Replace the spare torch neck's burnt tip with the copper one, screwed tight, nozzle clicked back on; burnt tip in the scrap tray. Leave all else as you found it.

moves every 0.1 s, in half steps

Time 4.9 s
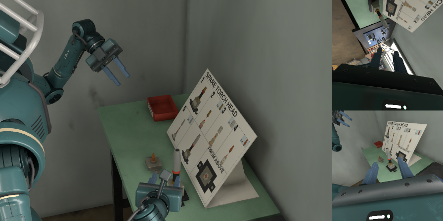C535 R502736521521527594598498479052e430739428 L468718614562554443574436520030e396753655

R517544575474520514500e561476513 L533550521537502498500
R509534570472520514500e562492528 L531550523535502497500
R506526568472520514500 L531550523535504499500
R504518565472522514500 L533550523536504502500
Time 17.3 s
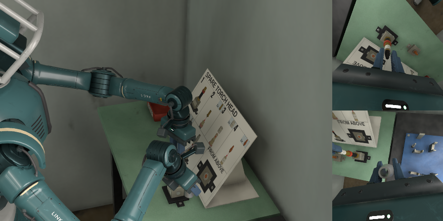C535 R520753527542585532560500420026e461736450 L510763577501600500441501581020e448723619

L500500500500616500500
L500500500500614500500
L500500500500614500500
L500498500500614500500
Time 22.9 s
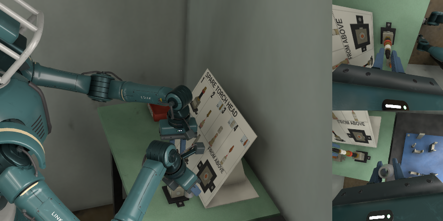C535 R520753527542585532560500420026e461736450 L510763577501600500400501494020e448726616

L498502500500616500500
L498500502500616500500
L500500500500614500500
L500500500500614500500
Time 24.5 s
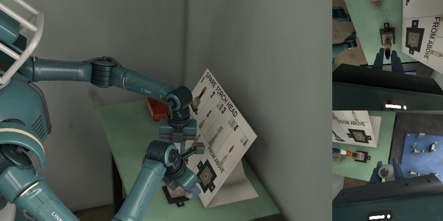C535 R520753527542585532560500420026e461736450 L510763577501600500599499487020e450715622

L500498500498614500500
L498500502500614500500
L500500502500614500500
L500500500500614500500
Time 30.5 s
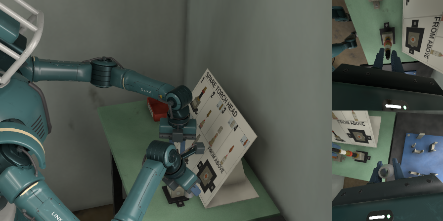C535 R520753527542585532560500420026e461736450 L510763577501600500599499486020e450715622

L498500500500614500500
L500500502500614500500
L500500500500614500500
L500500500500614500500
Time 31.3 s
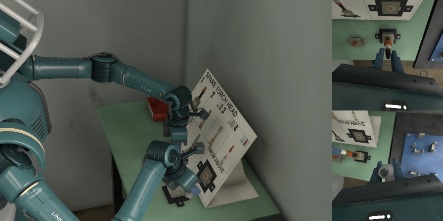C535 R520753527542585532560500420026e461736450 L510763577501600500509500400020e450711623

hold
L500500500500474500480e498508500
L500500500500444500500
L500500500500416500500
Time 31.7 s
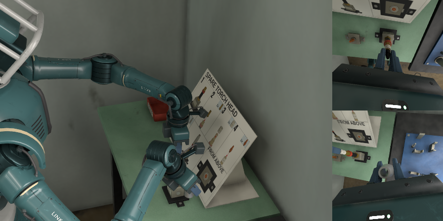C535 R520753527542585532560500420026e461736450 L510763577501600500527500404013e450712623

L500500502500396500500
L500500502500388500500
L500500502500386500500
L500500502500386500500
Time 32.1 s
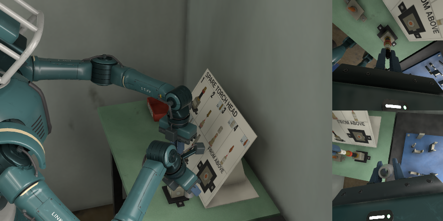C535 R520753527542585532560500420026e461736450 L510763577501600500587499451011e450714622

L500500502500386502500e499512496
L498500502500386502500
L498500502500386500500
L498500502500386500500
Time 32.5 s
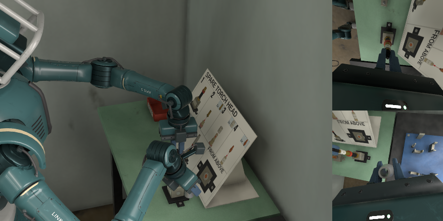C535 R520753527542585532560500420026e461736450 L510763577501600499595499531011e449716622

L498500502500384502500
L498500502500384502500e499516494
L498500502502386502500
L498500502502386500500
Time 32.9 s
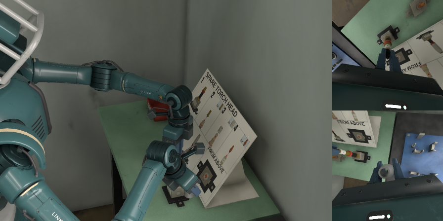C535 R520753527542585532560500420026e461736450 L510763577501600499549500587011e449718621

L498500502500386500500
L498500502500386502500
L498498502500386502500
L498498502500386500500e497518491
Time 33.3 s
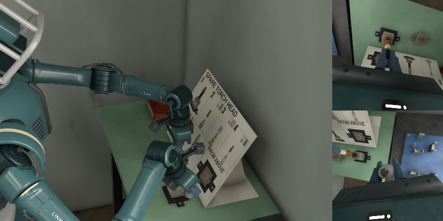C535 R520753527542585532560500420026e461736450 L510763577501600500459501591011e449720620

L498498500500386500500
L498498500500386502500
L498498500500386502500
L498498500500386500500
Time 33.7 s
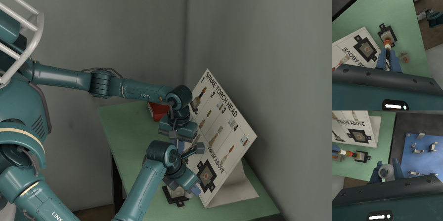C535 R520753527542585532560500420026e461736450 L510763577501600500405501532011e448724618

L498498500500386500500
L500498500500386502500
L500498500500392502500e496516485
L500498500500432500500
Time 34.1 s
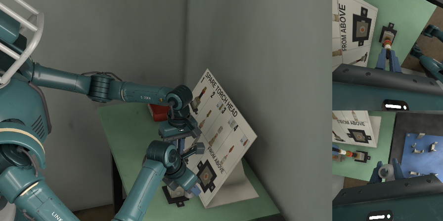C535 R520753527542585532560500420026e461736450 L510763577500600500412500452011e448727615

L500498500500474500500
hold
hold
L500498500500526500510
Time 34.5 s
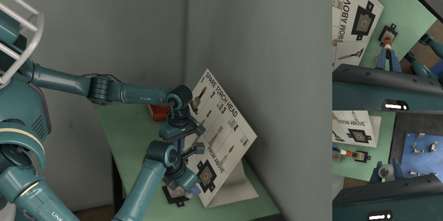C535 R520753527542585532560500420026e461736450 L510763577500600500418500442011e448727615

L500498500500556500509
L500498500500584500500
L500498500500602500500
L500498500500612500500
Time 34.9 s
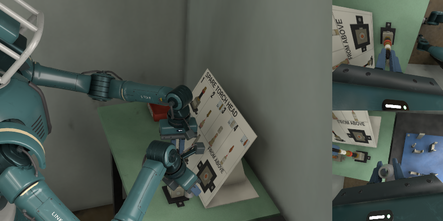C535 R520753527542585532560500420026e461736450 L510762577500600500400500494016e448725617

L500500502500614500500
L498502502500614500500
L498500500498614500500e501492508
L500500498498614500500
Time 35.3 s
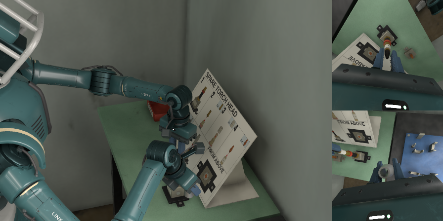C535 R520753527542585532560500420026e461736450 L510762577501600500429501570020e449722619

L500500500500614500500
L500500502500614500500
L500500500500614500500
L500500500500614500500
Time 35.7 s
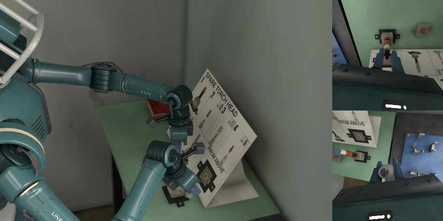C535 R520753527542585532560500420026e461736450 L510763577500600500504500600020e449719620

L500500500498614500500
L500500500498614500500
L500500500500616500500e500496502
L500498500500616498500
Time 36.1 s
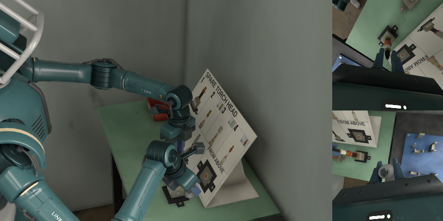C535 R520753527542585532560500420026e461736450 L510762577501600500577500564020e449717621

L500500500500614500500
L500500500500614500500
L498500500500614500500
L500500500500614500500
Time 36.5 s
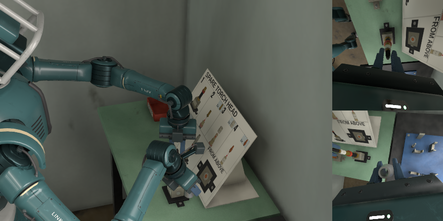C535 R520753527542585532560500420026e461736450 L510763577501600500600499496020e450715622

L500500500500614500500
L500500500500614500500
L500500502498614500500
L500500502500614500500
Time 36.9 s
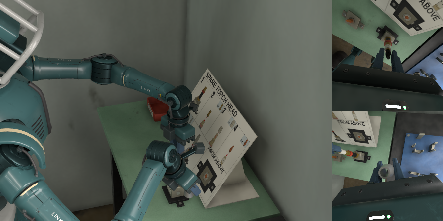C535 R520753527542585532560500420026e461736450 L510762577501600500565499424020e450712623

L500500500500606500500
L500498498500568500500
L500500500500526500500
hold
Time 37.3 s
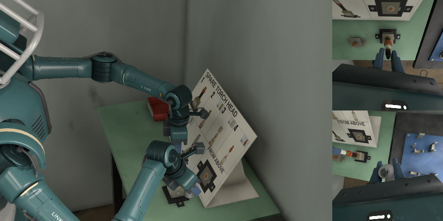C535 R520753527542585532560500420026e461736450 L510762577501600500509500400020e450711623

hold
L500500500500474500480
L500500500500446500500e501510496
L500500500500416502500
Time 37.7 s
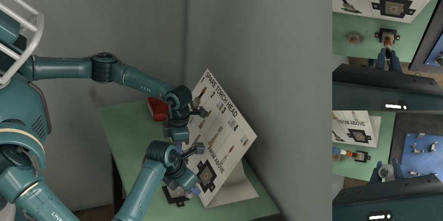C535 R520753527542585532560500420026e461736450 L510762577501600500526499404013e450712623

L500500502500396500500
L500500502502388500500
L500500502500386500500
L500500502500386500500
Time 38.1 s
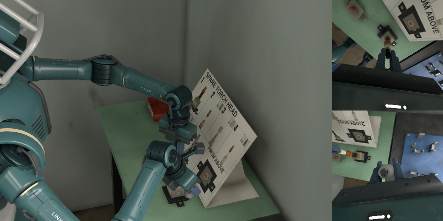C535 R520753527542585532560500420026e461736450 L510762577501600500587499451012e450713622

L500500502500386500500
L500500502500386502500e499514496
L498500502500386502500
L498500502502384500500
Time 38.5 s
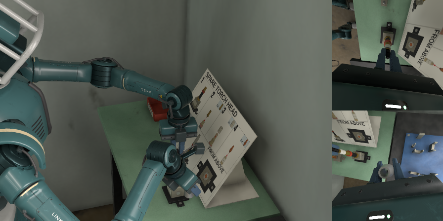C535 R520753527542585532560500420026e461736450 L510762577501600499595499531012e449716622

L498500502502384500500
L498500502500386502500
L498500502500386502500
L498500502500386502500e497516493
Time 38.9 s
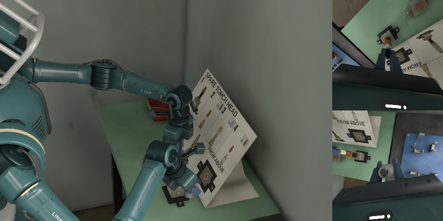C535 R520753527542585532560500420026e461736450 L510762577501600499541500591012e449717621

L498498502500386502500
L498498502500386502500
L498498502500386502500
L498498502500386500500
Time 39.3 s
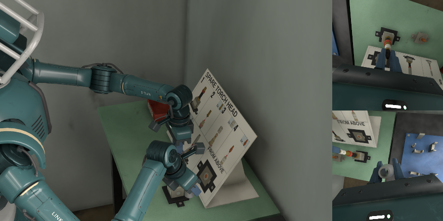C535 R520753527542585532560500420026e461736450 L510762577501600499460501592012e449720620

L498498500500386502500
L498498500500386502500
L498498500500386500500e498520488
L498498500500386500500
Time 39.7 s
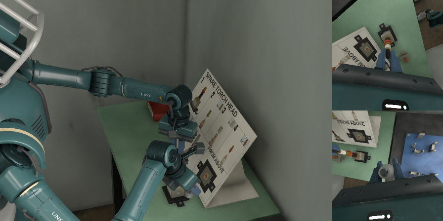C535 R520753527542585532560500420026e461736450 L510762577501600500405501532012e448723618

L498498500500386502500
L498498500500386502500
L500498500500392500500
L500492500500432500500
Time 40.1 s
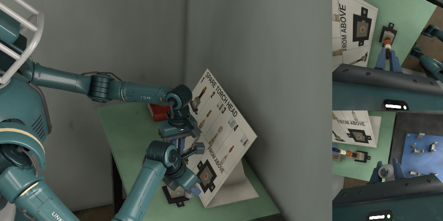C535 R520753527542585532560500420026e461736450 L510762577501600500412501453012e448727616

L500488500500474500500
L500486500
hold
hold
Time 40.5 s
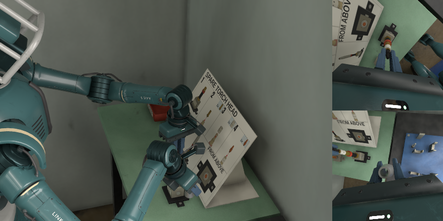C535 R520753527542585532560500420026e461736450 L510762577500600500418500443012e448727616

L500492500500516500510
L500498500500532500507
L498506500500544500500
L498508500500552500500
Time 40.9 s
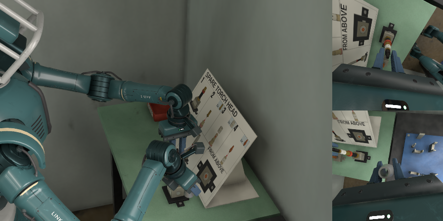C535 R520753527542585532560500420026e461736450 L510762577501600500407501464019e448726616

L498504500500576500500
L498502500500598500500
L500500502500610500500
L500500502500614500500e501492506
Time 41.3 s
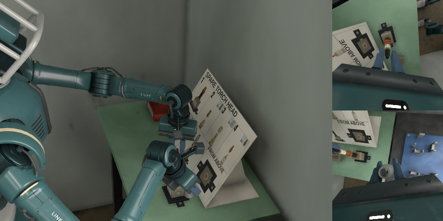C535 R520753527542585532560500420026e461736450 L510762577501600500406501534019e448723618

L500502500500614500500
L500502498500606500500
L500500500500568500500
L500500502500526500500
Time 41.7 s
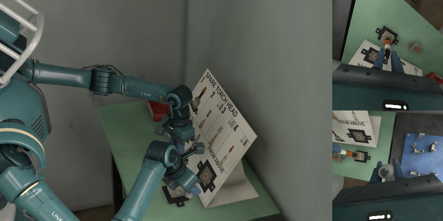C535 R520753527542585532560500420026e461736450 L510762577500600500443500582019e449721619

hold
L500498500
L500498500500492500481
L500500500500458500500
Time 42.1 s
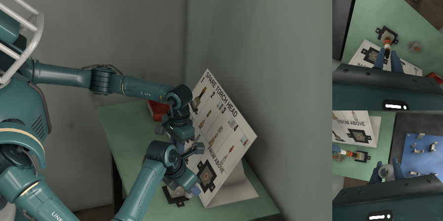C535 R520753527542585532560500420026e461736450 L510762577501600500439501579013e449721619

L500500500500420500500
L498500500500396500500
L498500500500388500500
L498500500500386500500
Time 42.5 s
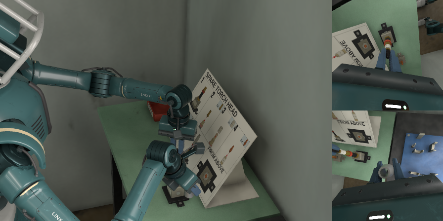C535 R520753527542585532560500420026e461736450 L510762577501600500401501516011e448723618

L500500500500386502500
L500500500500386502500e497520483
L500500500500392500500
L500496500500432500500
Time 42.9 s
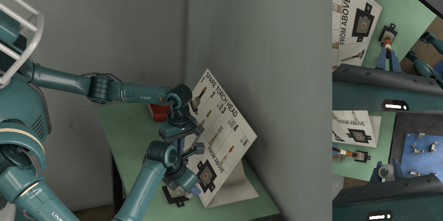C535 R520753527542585532560500420026e461736450 L510762577501600500419500442011e448727616

L500490500500474500500
L500490500
hold
hold
hold
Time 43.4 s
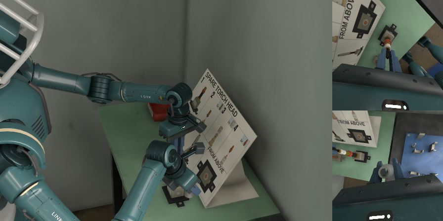C535 R520753527542585532560500420026e461736450 L510761577501600500421500438011e448727615

L500482500500508500500
L499466508502516500500
L496466538505524497500
L493480574507530491500
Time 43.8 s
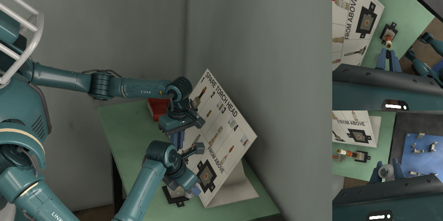C535 R520753527542585532560500420026e461736450 L510756578501600500417501444011e448724618

L491496600510532487500
L489508610512532486500e461506593
L489514612514532486500e455498596
L489516612514532486500e449496591
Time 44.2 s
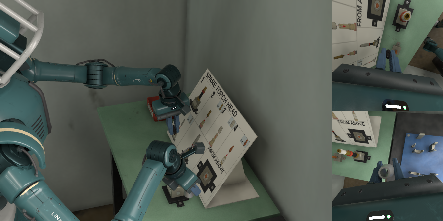C535 R520753527542585532560500420026e461736450 L508756602513599508406515469011e440725637

L489516612516530488500
L489516612516530488500
L491518612516530490500
L489520612518530491500
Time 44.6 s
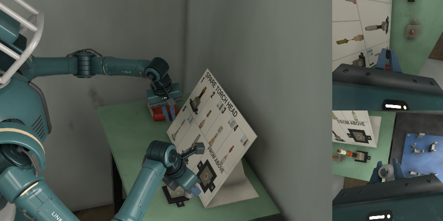C535 R520753527542585532560500420026e461736450 L505760626524596515404526493011e428725653

L489522610517530493500
L489524610517530493500
L489526610517528493500
L487528609517528495500
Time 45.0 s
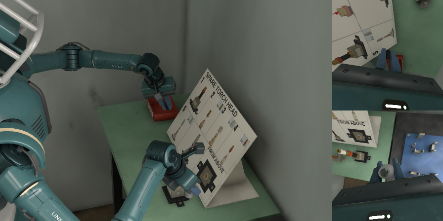C535 R520753527542585532560500420026e461736450 L503764647532592521406530514011e415724664

L488530607519528497500
L489532608519528497500
L490532606519528497500
L488532605519528497500
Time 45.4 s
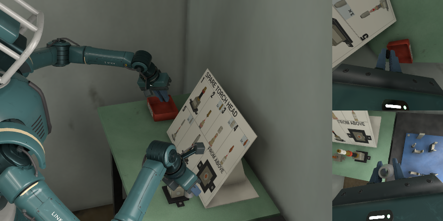C535 R520753527542585532560500420026e461736450 L501771672540588526413528540011e404724670

L488532605518528499500
L488532603518526499500
L489526585516522498500
L493520562514516500500
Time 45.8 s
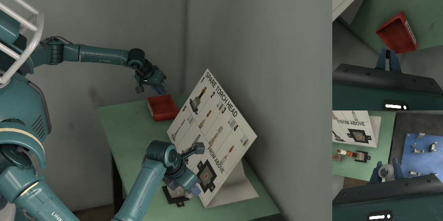C535 R520753527542585532560500420026e461736450 L498778693546584529422522559011e398723672

L497508532508508499500
hold
L500500500
hold
